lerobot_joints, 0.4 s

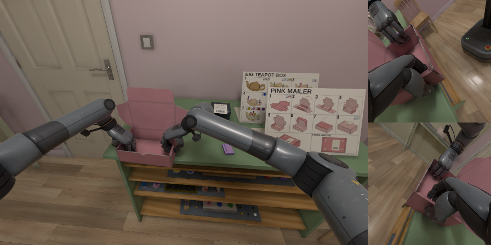R joints 64 37 -56 89 86 -60 -21, 608 32 854, 2 4 -100, 22 97 4, 12, tips 16 35 120, 25 63 122, 6 65 122, -14 67 121. L joints 66 54 -60 68 109 -80 -75, 635 256 819, 3 16 -99, 12 98 16, 4, tips 12 -35 122, 24 -54 123, 6 -57 122, -13 -57 120. Torso joints 549. Base. Camera 133 -4 1322, 82 -2 -56, -3 -100 0
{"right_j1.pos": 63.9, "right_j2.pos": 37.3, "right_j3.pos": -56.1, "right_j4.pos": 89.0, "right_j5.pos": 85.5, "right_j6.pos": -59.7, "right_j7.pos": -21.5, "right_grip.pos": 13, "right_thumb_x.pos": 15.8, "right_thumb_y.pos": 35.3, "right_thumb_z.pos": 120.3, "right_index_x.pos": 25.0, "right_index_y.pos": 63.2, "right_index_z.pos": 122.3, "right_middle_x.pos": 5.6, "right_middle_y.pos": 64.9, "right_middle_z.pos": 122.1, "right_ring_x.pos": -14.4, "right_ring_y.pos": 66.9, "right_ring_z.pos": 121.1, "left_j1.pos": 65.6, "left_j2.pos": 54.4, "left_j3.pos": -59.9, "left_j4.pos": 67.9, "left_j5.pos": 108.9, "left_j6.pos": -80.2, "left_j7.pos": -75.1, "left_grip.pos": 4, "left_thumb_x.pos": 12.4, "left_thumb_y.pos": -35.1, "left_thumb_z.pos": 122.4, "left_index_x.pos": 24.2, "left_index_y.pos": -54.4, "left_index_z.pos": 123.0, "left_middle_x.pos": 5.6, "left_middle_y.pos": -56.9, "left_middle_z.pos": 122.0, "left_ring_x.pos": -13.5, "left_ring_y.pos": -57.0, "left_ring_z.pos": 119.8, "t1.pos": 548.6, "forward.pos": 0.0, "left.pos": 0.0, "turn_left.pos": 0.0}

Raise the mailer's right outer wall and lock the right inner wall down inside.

{"right_j1.pos": 61.0, "right_j2.pos": 37.7, "right_j3.pos": -55.7, "right_j4.pos": 88.9, "right_j5.pos": 86.2, "right_j6.pos": -57.3, "right_j7.pos": -24.0, "right_grip.pos": 0, "right_thumb_x.pos": 19.3, "right_thumb_y.pos": 54.4, "right_thumb_z.pos": 113.4, "right_index_x.pos": 24.5, "right_index_y.pos": 55.8, "right_index_z.pos": 120.4, "right_middle_x.pos": 5.6, "right_middle_y.pos": 61.3, "right_middle_z.pos": 121.7, "right_ring_x.pos": -14.4, "right_ring_y.pos": 64.9, "right_ring_z.pos": 120.7, "left_j1.pos": 65.6, "left_j2.pos": 53.3, "left_j3.pos": -60.1, "left_j4.pos": 66.4, "left_j5.pos": 109.0, "left_j6.pos": -80.4, "left_j7.pos": -75.8, "left_grip.pos": 0, "left_thumb_x.pos": 19.0, "left_thumb_y.pos": -63.4, "left_thumb_z.pos": 110.2, "left_index_x.pos": 23.3, "left_index_y.pos": -42.4, "left_index_z.pos": 117.7, "left_middle_x.pos": 5.6, "left_middle_y.pos": -54.1, "left_middle_z.pos": 120.6, "left_ring_x.pos": -13.6, "left_ring_y.pos": -52.9, "left_ring_z.pos": 118.2, "t1.pos": 547.1, "forward.pos": 0.0, "left.pos": 0.0, "turn_left.pos": 0.0}
